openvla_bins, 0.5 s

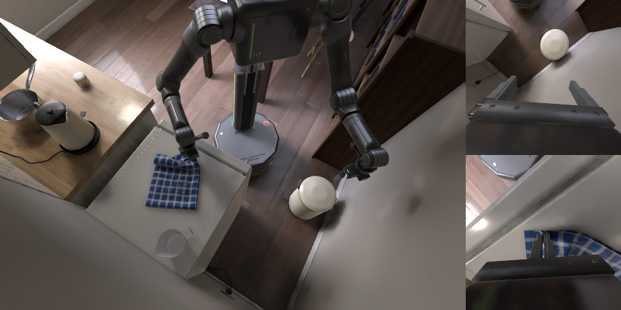R -200 4 1179, -1 40 92, 50 80 -34, 4. L 506 94 1054, -1 40 92, 97 -23 11, 110. Camera 1103, 1 -40 -92

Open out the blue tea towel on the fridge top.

128 126 123 128 128 128 0 128 128 128 128 128 128 255
